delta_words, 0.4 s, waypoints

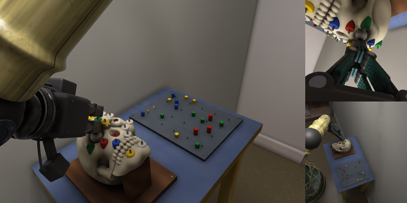R -123 244 329, 18 64 75, -97 1 23, 0. Camera 414, -3 54 84, 100 5 0

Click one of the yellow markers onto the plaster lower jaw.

R right 2 up 13 away 2 tipnear 1
